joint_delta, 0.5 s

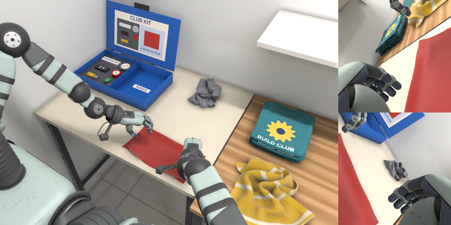R joints 149 69 29 137 29 21 -62, 458 -215 111, 26 10 -96, 87 41 28, 38, tips 13 14 104, 17 65 105, 3 65 105, -10 65 102. L joints 137 10 31 123 -1 24 -41, 469 -14 88, 21 -14 -97, -66 71 -25, 38, tips 13 -14 104, 18 -65 105, 4 -64 105, -10 -65 102. Torso joints 639. Base. Camera -35 -469 853, 59 40 -70, 55 -84 -1

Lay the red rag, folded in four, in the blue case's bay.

R575422532404588267523501t500500500i500500500m500500500r500499500 L480473505351438223367500t500500500i500500500m500500500r500500500 B500500500
